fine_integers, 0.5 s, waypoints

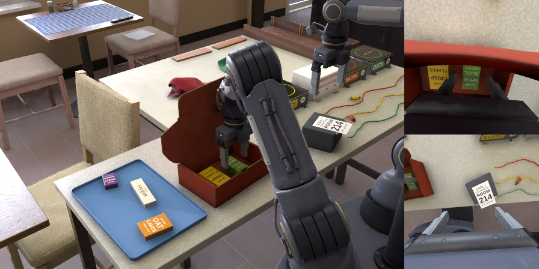R 378 -237 233, 0 0 -100, 0 -100 0, 110. L 467 49 51, 0 0 -100, 8 -100 0, 71. Base. Camera -290 736 776, 68 -51 -53, -62 -79 -3
37751,-23717,23313,-31405,2,35,11000,46693,4900,5119,31354,1291,-13,7131,0,0,0

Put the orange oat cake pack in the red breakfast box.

37723,-23709,23328,-31413,8,10,11000,44384,12717,10484,30716,6401,27,7132,13,-4,0
